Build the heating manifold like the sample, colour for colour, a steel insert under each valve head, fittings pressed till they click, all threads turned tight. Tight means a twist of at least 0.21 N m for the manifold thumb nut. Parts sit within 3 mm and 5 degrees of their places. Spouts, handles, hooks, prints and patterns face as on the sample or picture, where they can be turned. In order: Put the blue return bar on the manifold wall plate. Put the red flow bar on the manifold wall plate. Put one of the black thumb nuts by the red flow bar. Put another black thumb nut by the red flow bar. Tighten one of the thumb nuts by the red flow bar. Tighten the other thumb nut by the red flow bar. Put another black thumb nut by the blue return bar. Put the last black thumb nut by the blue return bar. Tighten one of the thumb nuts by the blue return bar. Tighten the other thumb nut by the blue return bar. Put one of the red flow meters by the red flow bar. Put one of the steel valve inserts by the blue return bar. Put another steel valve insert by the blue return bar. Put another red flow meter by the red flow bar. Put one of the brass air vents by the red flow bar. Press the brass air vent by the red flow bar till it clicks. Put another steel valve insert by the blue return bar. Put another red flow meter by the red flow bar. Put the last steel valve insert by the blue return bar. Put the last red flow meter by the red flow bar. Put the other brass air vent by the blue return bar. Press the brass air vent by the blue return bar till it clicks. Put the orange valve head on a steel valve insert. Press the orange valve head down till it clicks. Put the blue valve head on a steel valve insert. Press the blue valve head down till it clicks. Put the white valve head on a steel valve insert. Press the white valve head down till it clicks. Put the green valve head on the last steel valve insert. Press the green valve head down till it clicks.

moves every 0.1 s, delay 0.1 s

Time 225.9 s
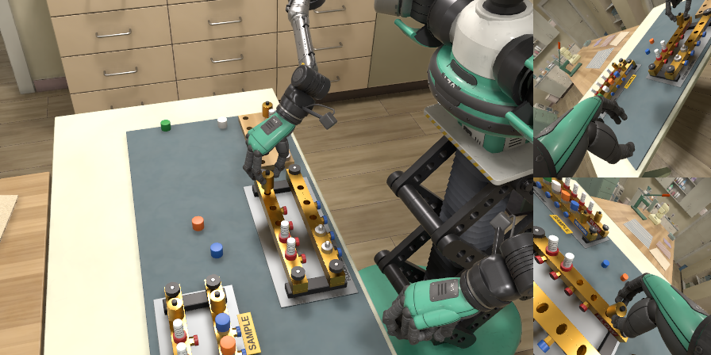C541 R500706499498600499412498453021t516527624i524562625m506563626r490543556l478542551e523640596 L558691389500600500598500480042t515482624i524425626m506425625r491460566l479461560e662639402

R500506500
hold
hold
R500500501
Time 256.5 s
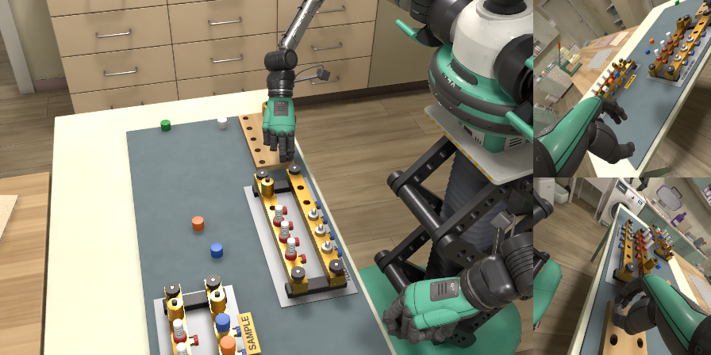C541 R511722540500600496497496400017t515529625i524560626m506562626r490540566l478539560e549641631 L558691389500600500598500480042t515482624i524425626m506425625r491460566l479461560e662639402

Rt501517495i499495498m500494497
Rt501515496i499494498r500500497l501500497
R500497500t501515495i499493497m499493497r500500497l501500497
R500490500r500500497
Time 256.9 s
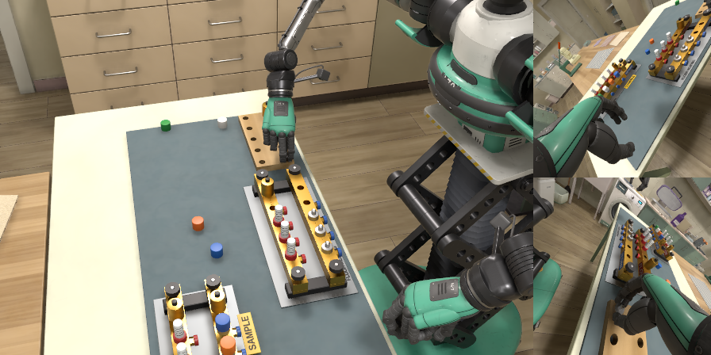C541 R511722540500600496497496400015t515531624i524561625m506562625r490540563l479539557e549641631 L558691389500600500598500480042t515482624i524425626m506425625r491460566l479461560e662639402

R500481498r500500497l500500498
R501473496500502500500r500500497l500500498
R502469488500505500500e502491503
R505470476500509500500t501514496r500501497l500501498
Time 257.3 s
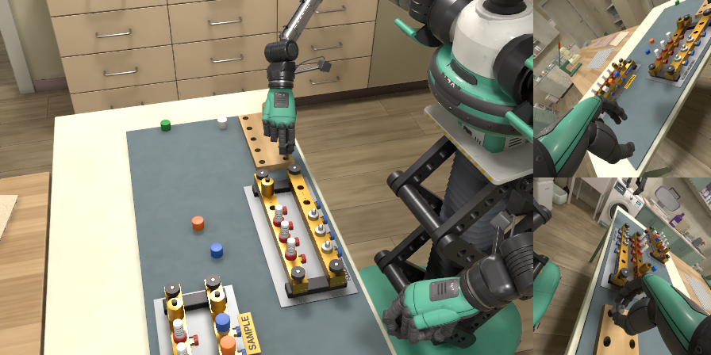C541 R511714539500600496495496400014t515532624i524561625m506562625r490540560l479539554e551640632 L558691389500600500598500480042t515482624i524425626m506425625r491460566l479461560e662639402

R508474462500512501500
R511480451500515501500
R512483445500516501500r499501499l500501498
R512486443499517500500e462491460
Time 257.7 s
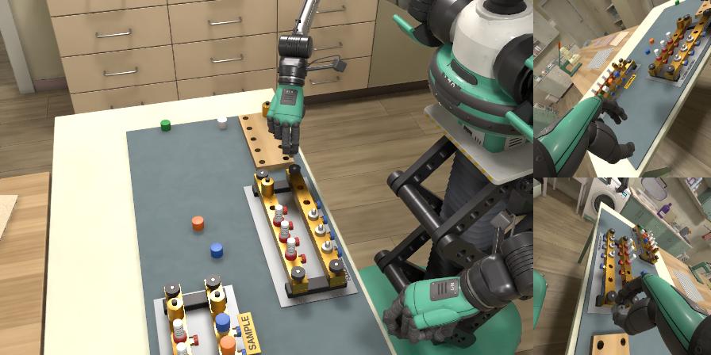C541 R515704520499600497476496403014t515532624i524561625m506562625r490541557l479541552e541636625 L558691389500600500598500480042t515482624i524425626m506425625r491460566l479461560e662639402

R512490443499518500500e461491453
R513495445499517500500r500501499l500501499
R512503451499515501500
R509511462499512501500
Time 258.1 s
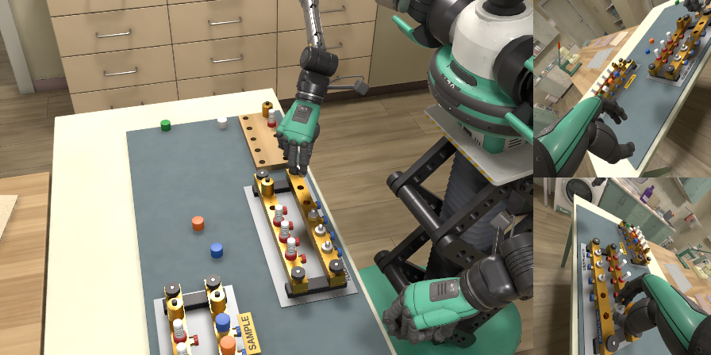C541 R520702498498600497455496411014t515532624i524561625m506562625r490542556l478542551e527635605 L558691389500600500598500480042t515482624i524425626m506425625r491460566l479461560e662639402

R506516476499509500500
R502518489500505500500
R501514498500503500500
R500508501
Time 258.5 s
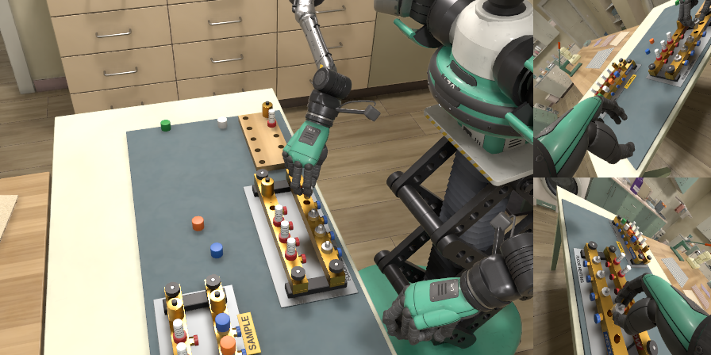C541 R522708492498600497448496415014t515532624i524561625m506562625r490542556l478542551e523639597 L558691389500600500598500480042t515482624i524425626m506425625r491460566l479461560e662639402

hold
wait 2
R501501501
R501503501
R501504501
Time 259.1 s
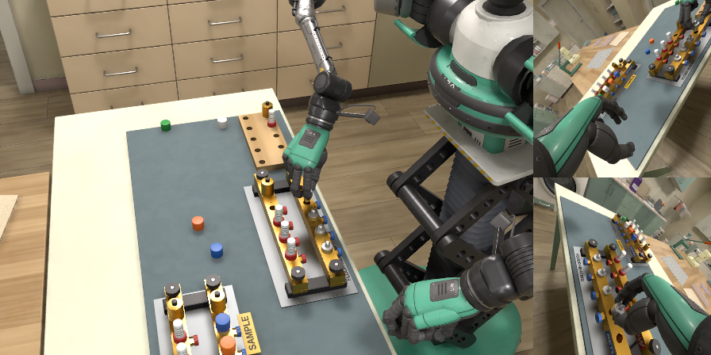C541 R522709492498600497447496415014t515532624i524561625m506562625r490542556l478542551e523640597 L558691389500600500598500480042t515482624i524425626m506425625r491460566l479461560e662639402

R500505501m500492497r500501500
R500505500
R500505500
R501503500
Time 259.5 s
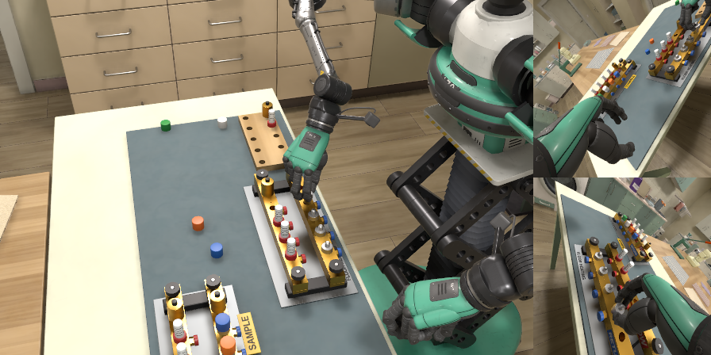C541 R522711492498600497447496415014t515532624i524561625m506562625r490543556l478542551e523641596 L558691389500600500598500480042t515482624i524425626m506425625r491460566l479461560e662639402

hold
hold
R500505501t501521492i498489496m500489495l500500501
R500509501t502526490i497487496m500487494
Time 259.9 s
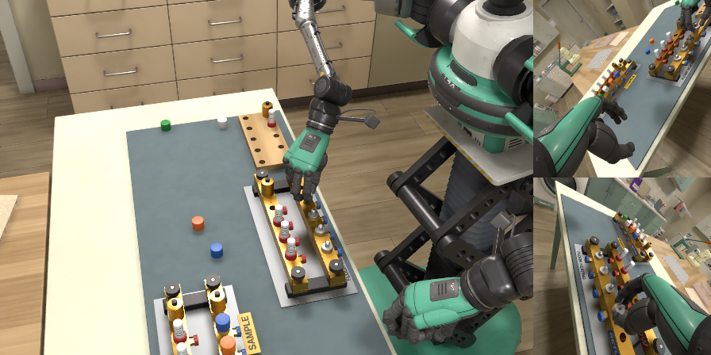C541 R522711492498600496447496415014t515532624i524561625m506562625r490543556l478542551e523642597 L558691389500600500598500480042t515482624i524425626m506425625r491460566l479461560e662639402

R501511501m500486494
R501512501l501500500
R501512501i498487495
R500511501
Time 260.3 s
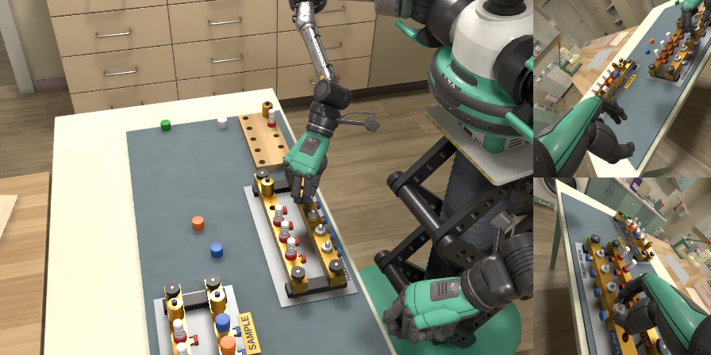C541 R522714492497600496447495415014t515532624i523560625m506562625r490543556l478542551e523643596 L558691389500600500598500480042t515482624i524425626m506425625r491460566l479461560e662639402

R500509501
Rt503527489m499487494e500500498
R500506501
R500503501t502520493i498490497m500490496
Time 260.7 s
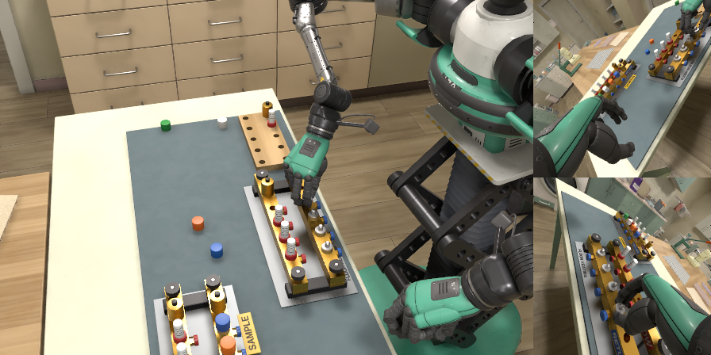C541 R522715492497600496447495415013t515533624i524560625m506562625r490543556l478542551e523643596 L558691389500600500598500480042t515482624i524425626m506425625r491460566l479461560e662639402

R500501501t501507498i499497499m501496499
R500500501t500499500i500501500m501500500
Rt500499500i500501500m500501500
R501500501t500498500i500502500m500502500
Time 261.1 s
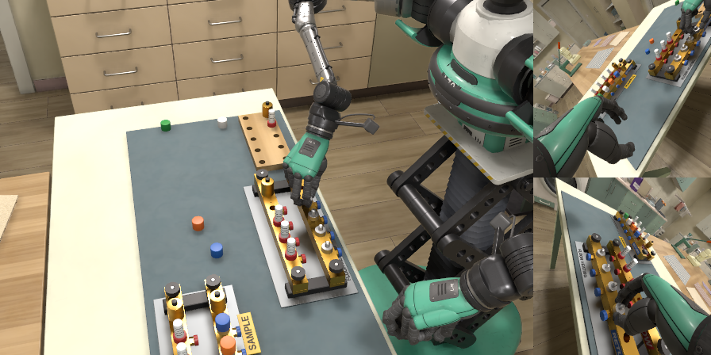C541 R522714492498600496447496415017t515531624i524562625m506563625r490543556l478542551e523642596 L558691389500600500598500480042t515482624i524425626m506425625r491460566l479461560e662639402

Rt500498500i500502500m500502500
Rt500494500i500506500m500505500r500499501l500499501
Ri500507499m500506499r500500503l500500503
Ri500505500r500499504l500499504
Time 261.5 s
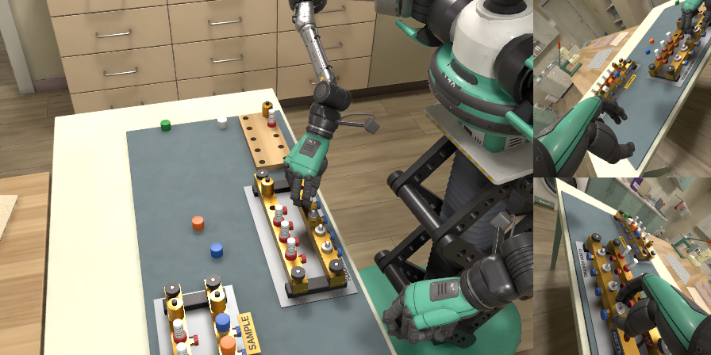C541 R522715492498600497447496415027t515526624i524567625m506568625r490542557l478541552e523642596 L558691389500600500598500480042t515482624i524425626m506425625r491460566l479461560e662639402

Rm500502500r500497505l501497504
R499497500r500498506l501498505
R499490500m500499500
R499483505t500498500i500502500m500501500
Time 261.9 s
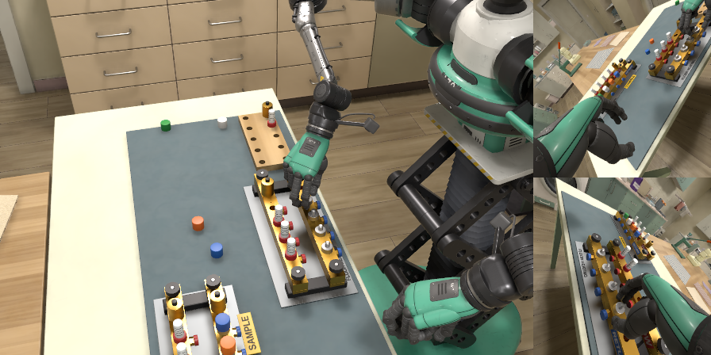C541 R522714492498600497447496415031t515525624i524570625m506570625r490540563l479539557e523642596 L558691389500600500598500480042t515482624i524425626m506425625r491460566l479461560e662639402

R497479515500499500500r500500502l500500502
R493481528500498500500
R489487541500498500500
R488493551501498499500e530493551
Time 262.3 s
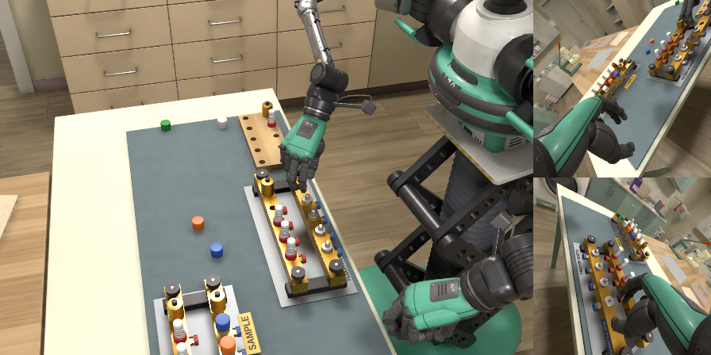C541 R520706502498600496449496414034t515523624i524572625m506571625r490540566l479539560e529638608 L558691389500600501598500480042t515482624i524425626m506425625r491460566l479461560e662639402

R487497555501498499500e536494551
R487498555501497499500e541498549
R487499554501497499500e544502545
R487499554501497499500e545504538
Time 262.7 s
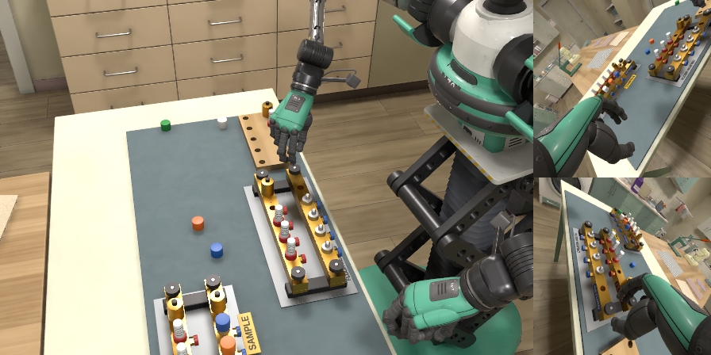C541 R514705524498600497452496413034t515523624i524572625m506571625r490540566l479539560e545637628 L558691389500600501598500480042t515482624i524425626m506425625r491460566l479461560e662639402

R487499554501497500500
R487499555501497500500
R487499555501497499500
R487499554500497499500
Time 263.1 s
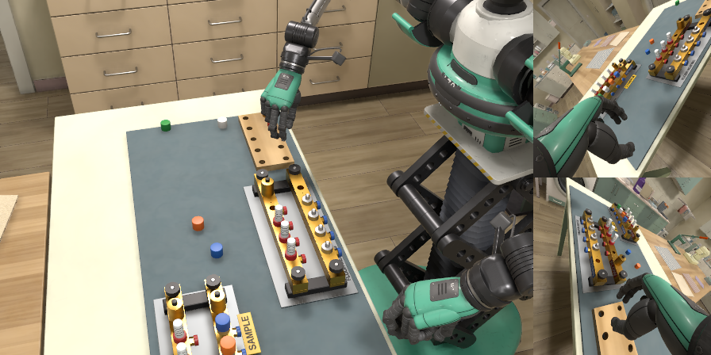C541 R510705543498600497454497411034t515523624i524572625m506571625r490540566l479539560e559639637 L558691389500600500598500480042t515482624i524425626m506425625r491460566l479461560e662639402

R486499554500497499500
R487502553501497500500
R488505549501497500500e523507505
R491511541e516507503
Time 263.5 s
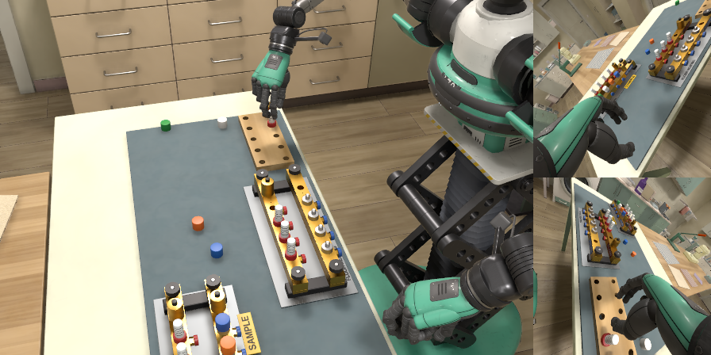C541 R504705567499600497458497410034t515523624i524572625m506571625r490540566l479539560e576642643 L558691389500600500598500480042t515482624i524425626m506425625r491460566l479461560e662639402

R494518527501498500500e506503501
R497522514e498501499
R499521504
R499515500
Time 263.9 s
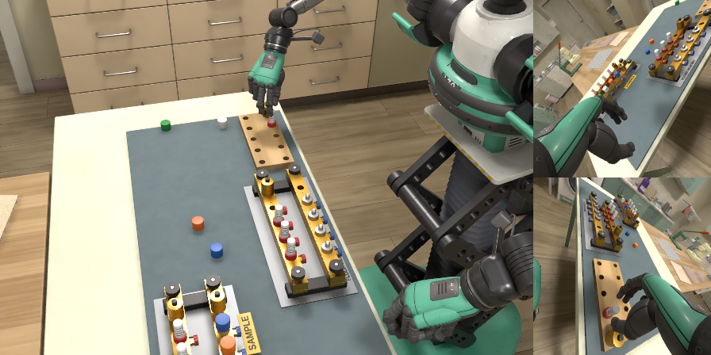C541 R502713575499600498459497409034t515523624i524572625m506571625r490540566l479539560e577643643 L558691389500600500598500480042t515482624i524425626m506425625r491460566l479461560e662639402

hold
R500502500500500500500
hold
hold
R501503500t500501500i500498500m500499500
